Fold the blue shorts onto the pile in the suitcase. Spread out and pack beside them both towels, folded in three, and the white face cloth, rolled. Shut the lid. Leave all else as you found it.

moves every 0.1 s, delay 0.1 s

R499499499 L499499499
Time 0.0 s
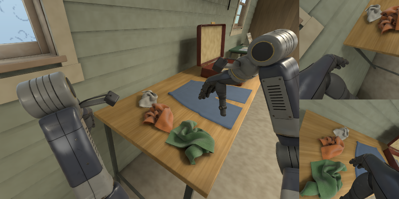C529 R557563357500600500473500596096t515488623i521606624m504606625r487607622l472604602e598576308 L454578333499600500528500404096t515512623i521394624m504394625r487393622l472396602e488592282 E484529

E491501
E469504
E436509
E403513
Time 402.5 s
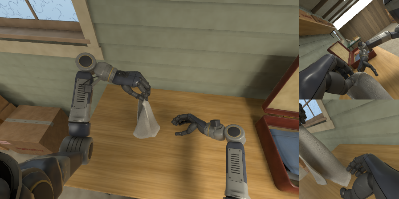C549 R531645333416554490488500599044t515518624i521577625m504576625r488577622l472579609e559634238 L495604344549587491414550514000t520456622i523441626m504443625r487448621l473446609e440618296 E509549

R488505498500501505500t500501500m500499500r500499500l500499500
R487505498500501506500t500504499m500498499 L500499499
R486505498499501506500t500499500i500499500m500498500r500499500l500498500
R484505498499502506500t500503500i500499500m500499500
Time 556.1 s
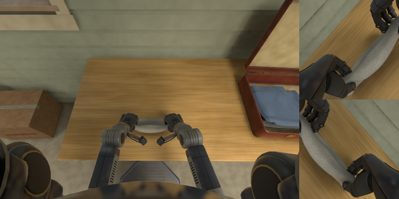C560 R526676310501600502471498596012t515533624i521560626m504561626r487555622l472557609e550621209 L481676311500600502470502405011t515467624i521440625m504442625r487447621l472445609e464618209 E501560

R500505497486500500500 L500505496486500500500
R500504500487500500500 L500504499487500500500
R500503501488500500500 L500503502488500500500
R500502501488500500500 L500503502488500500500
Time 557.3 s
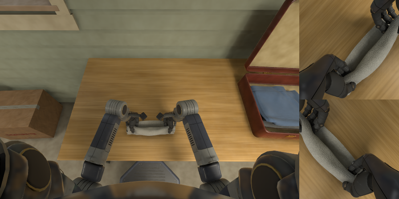C560 R526680308500586449471549583012t515534624i521560626m504561626r487555622l472557609e555630239 L481680309499586450470452418011t515467624i521440626m504442625r487447621l472445609e449630240 E501560

R500501502491500501500 L500501502491500500500
R500500503491500501500 L500501502491500499500
R500500503492500500500 L500500502491500499500
R500501502492500500500 L500500503492500500500e487497523
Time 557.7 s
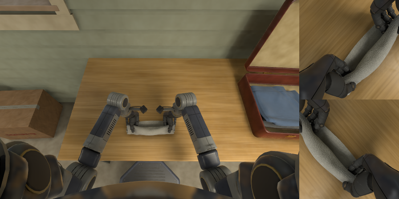C560 R526680309500577436471561574012t515534624i521560626m504561626r487555622l472557609e557630250 L481681309499577436471439427011t515467624i521440626m504442625r487447621l472445609e442630254 E501560

R500501502492500500500 L500500503493500500500
R500500503493501500500 L500500503493500500500
R500500502494500500500 L501500502493500500500
R500500502494500500500 L500500502494499500500
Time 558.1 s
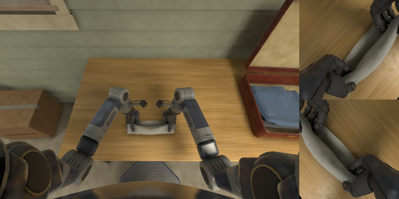C560 R526680310500570429471568567012t515534624i521560626m504561626r487555622l472557609e558630256 L481680310499570429471431433011t515467624i521440626m504442625r487447621l472445609e439629261 E501560

R500500502494500500500 L500500502495499499500
R500500502495500500500 L500500502495500499500
R500500502495500500500 L500500502495500500500
L500500501497500500500
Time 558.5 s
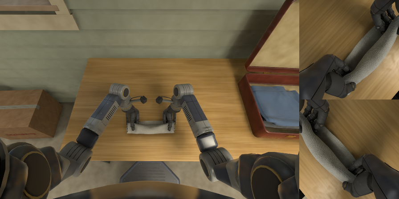C560 R526680311500563423471574561012t515534624i521560626m504561626r487555622l472557609e558629262 L481681311500563423471426440011t515467624i521440626m504442625r487447621l472445609e437627267 E501560

R500499500499500500500
L500499499500500500500
hold
hold
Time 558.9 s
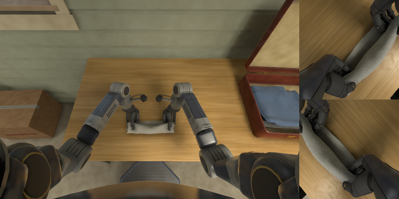C560 R526680311500561421471576558012t515534624i521560626m504561626r487555622l472557609e558628264 L481681312500561421471424442011t515467624i521440626m504442625r487447621l472445609e437626269 E501560

Rr500501500l500501500 Lt500499500r500499501l500499500
R500499499499500500500r500503500l500503500 L500499499499500500500m500499500r500497501l500497500
R500498498t500497500i500503500m500503500r500508500l500508500 L500498498t500503500i500496500m500494500r501492500l500492500
R500498498499500500500t500499500i500502500m500501500r500505500l500505500 L500498497499500500500t500501500i500498500m500496500r500494500
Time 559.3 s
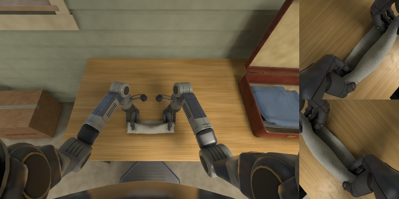C560 R526680311500560420471577558012t515533624i521560626m504561626r487557622l472559609e558628264 L481680312500560420471424442012t515468625i521440626m504441625r487445622l472443609e437626269 E501560

R501498497t500494500i500506500m500504500r500508500l501507500 L500498497499500500500t500505500i500494500m500494500r500492500l500493500
R501498497499500500500t500498500i500501500m500501500r500503500l500503500 L500498498498500500500t500501500i500499500m500499500r500496500
R500498498498500500500t500495500i500505500m500505500r500506500l500506500 L500498498t500505500i500495500m500495500r500493500l501493500
R500498499t500499500i500501500m500501500r500501500l500501500 L500498498499500500500t500501500i500499500m500499500r500498500l501498500
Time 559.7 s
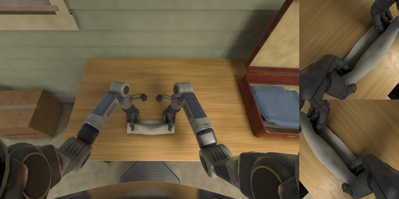C560 R527679311500559419471578556020t515529624i521565626m504564626r487565622l473566610e558628264 L481680311500559419471422444020t515471625i521435626m504436625r487436622l472434609e437626270 E501560

R501498499499500500500t500495500i500505500m500505500r500505500l500506500 L499498498499500500500t500505500i500495500m500494500r500494500l500494500
R501499498498500500500r500504500 L499499499498500500500
R501499499t500496500 L499499499
R502500499t500500499i500499500m500500499r500499500l500499500 L498499499t500500499i500501500m500501500r500501500l500500499
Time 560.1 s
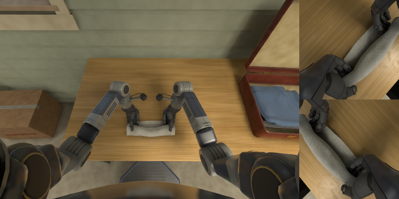C560 R527679310500557418471579554030t515525624i521570626m504569626r487570622l472572610e558628265 L481679311500557418471421446030t515476625i521430626m504430625r487430622l472428609e437626270 E501560

R504500499t500499500i500501500m500501500r500501500l500501500 L496499500t500501500i500499500m501500500r500499500l500499500
R507500500499500500500l500501500 L493500500499500500500i500499500
R509499500 L491500500m500499500
R510500501 L490500501
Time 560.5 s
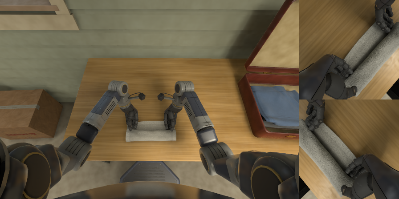C560 R530679311500556417471580553032t515523624i521571626m504570625r487571622l472573610e559628265 L478679311500556417471421447032t515477625i521429626m504430625r487429622l472427609e436626270 E501560

R511500501 L489500501m500499500
R512499501 L488499500499500500500
R513499500m500501500 L487499500
R513499500 L487499500501500500500
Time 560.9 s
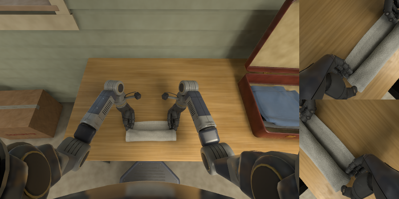C560 R534679311500556417471580553032t515523624i521571626m504570625r487571622l472573610e559628265 L474679311500555417471420447033t515477625i521429626m504429625r487429622l472427609e436626270 E501560

R514499500t500499500 L486499500
R515499500501500500500 L485499500
R516499500502500500500 L484499501501500501500
R515498500 L485498500502500501500
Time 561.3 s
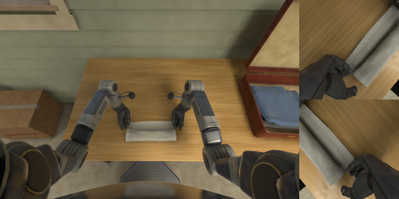C560 R540679312500556417471579554033t515523624i521571626m504571626r487571622l472573610e561628265 L467679312500556417471421446033t515477625i521429626m504429625r487429622l472427609e434626268 E501560

R512498500502500500500t500499500i500501500m500501500r500501500l500501500 L488497500503501500500t500501500i500499500m500499500r500499500l500499500e495500496
R509497501504500500500t501500500m500500499 L491497500504500500500t500500499i500500499m499500500r500500499l501500500e495500495
R507495500507500500500t500498500i500503500m500502500r500503500l500503500 L493495500506500500500t500503500i500497500m500497500r500497500l500497500e500502490
R505493500510500500500t500499500i500501500m500501500r500501500l500501500 L494493499509500500500t500501500i500499500m500499500r500499500l500499500e504504484
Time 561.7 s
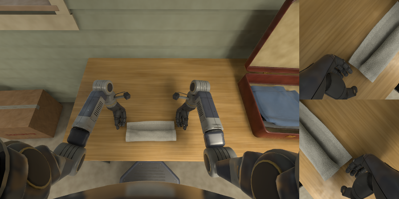C560 R545678312500560420471576558035t515522624i521572626m504571625r487572622l472574610e561628263 L462678313500560420471424442033t515477624i521429625m504429625r487428621l472426609e433627265 E501560

R505491499511500500500t500496500i500504500m500504500r500504500l500504500 L496491499511500500500t500504500i500496500m500496500r500496500l500496500
R504489499511500499500t500499500i500500499m500501500r500500499l500500499 L497490498512501500500t500501500i500499500m500499500r500499500l500499500
R503489499511500499500t500496500i500504500m500504500r500504500l500504500 L497489498512501501500t500505500i500495500m500496500r500496500l500495500
R502489499511500500500t500499500i500501500m500501500r500501500l500501500 L497489499511500501500t500501500i500499500m500499500r500499500l500499500
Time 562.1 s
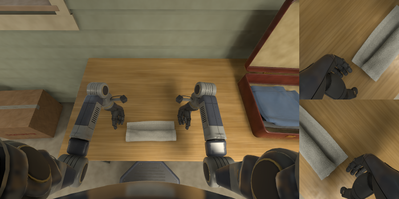C560 R547674313500574433472564571040t515519624i521574625m504575625r487575621l472577609e559630254 L461674313499575434471436429041t515481624i521425625m504425625r487425621l472423609e437629255 E501560

R501490498512500500500t500495500i500505500m500505500r500505500l500505500 L499490499511500500500t500505500i500495500m500495500r500495500l500495500
R500491498512500500500t500499500i499500500m500501500r500501500l501501500 L500491498511500500500t501501500i500499500m500499500r500499500l500499500
R498491497511500500500t500494500i500505500m500505500r500505500l500505500 L502492497512500500500t501506500i500495500m500495500r500495500l500495500
R496491497511499500500t500499500i500501500m500501500r500501500l500502500 L504492497512500500500t500501500i500499500m500499500r500499500l500499500
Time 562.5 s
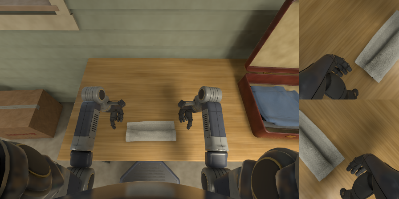C560 R547670313500585447472550582048t515516624i521578626m504578625r487579622l472581609e556631245 L461670314500585448471450419048t515485624i521422625m504421625r487421621l472419610e446631245 E501560

R495492498512500500500t500494500i500506500m500506500r500506500l500504500 L506492497511500500500t500506500i500494500m500495500r500494500l501495500
R493493498512500500500t501500500i500501500m500501500r500501500 L507492497511501500500t500501500i500499500m500499500r500499500l500498500
R492493497511500500500t500494500i500506500m500506500r500506500l501502500 L508493497511501501500t500506500i500494500m500494500r500494500l501497500
R491494497511500500500t500499500i500501500m501500500r501500500l500502500 L509494497511500501500t500501500i500501500m500499500r501500500l500498500
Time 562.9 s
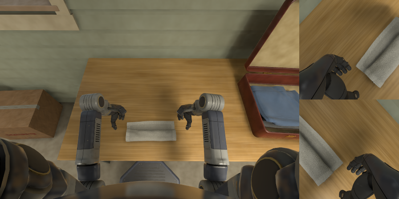C560 R544667313500593463472535589056t515512624i521582626m504583625r487583622l472585609e552630236 L464667314499593463470465411056t515489624i521417625m504417625r487417622l472414610e456629236 E501560

R491495498510500500500t500494500i500506500m500505500r500505500l501503500 L509495498511500500500t500506500i500495500m500495500r500494500l501497500
R492497498510500500500t500499500i500501500m500501500r500501500l500504500 L508497498510500500500t500501500i500499500m500499500r500499500l500497499
R492498497510500500500t500495500i500505500m500505500r500505500l500504499 L507499497509500500500t500505500i500494500m500495500r500495500l500496499
R493499497508500500500t500499500i500501500m500501500r500501500l500501500 L507499497508500500500t500501500i500499500m500499500r500499500l500498500
